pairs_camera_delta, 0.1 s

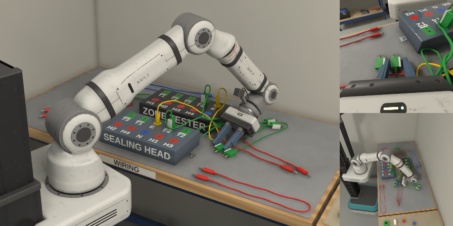R 156 96 1630, -63 73 -28, -67 -33 66, 33. Base. Camera 805, 2 -90 -43

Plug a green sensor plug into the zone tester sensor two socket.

position x=+0 y=+2 z=+1 rotation rx=+0.1 ry=+0.1 rz=-0.1 grip=-33 | base forward=+0 left=+0 turn_left=+0.0
